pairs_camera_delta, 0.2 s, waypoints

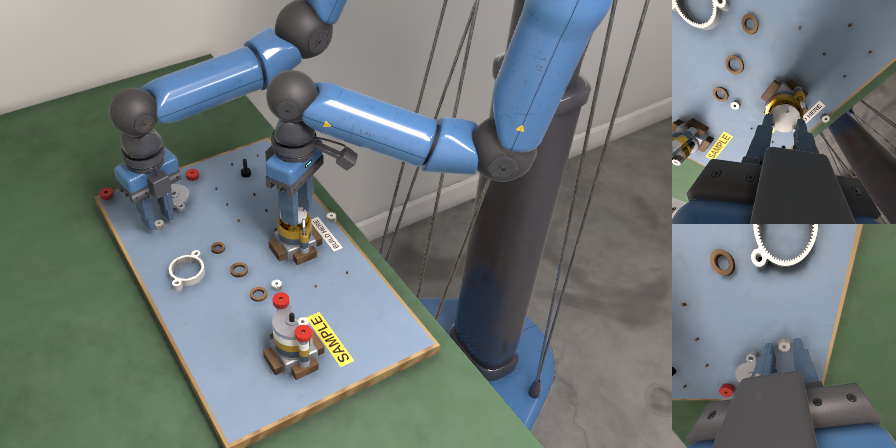R -314 -14 1387, 0 72 70, -75 46 -47, 27. L -65 -25 1307, 0 73 69, 51 -59 63, 32. Base. Camera 1004, 0 -72 -70

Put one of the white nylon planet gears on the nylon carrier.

R: position x=+0 y=+6 z=+6 rotation rx=+0.0 ry=+0.0 rz=+0.1 | L: position x=+0 y=+5 z=+5 grip=-32 | base forward=+0 left=+0 turn_left=+0.0
